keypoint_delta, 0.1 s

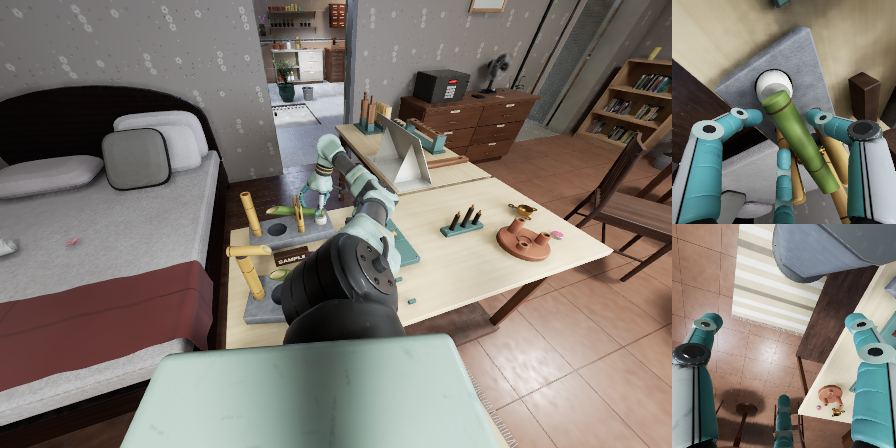R 357 191 -50, 0 100 0, -7 0 100, 142, tips 0 -82 147, 71 41 147, -71 41 147. L -88 538 687, -28 95 -11, 31 -2 -95, 57, tips 0 37 147, 31 -18 146, -32 -18 146. Base. Head 86 42. Camera 642, 0 67 74, 100 0 0

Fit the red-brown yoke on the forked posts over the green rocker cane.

R500500500500500500500500500 L508473503499501505502501496t500500500i500500500m500500500 B500500500
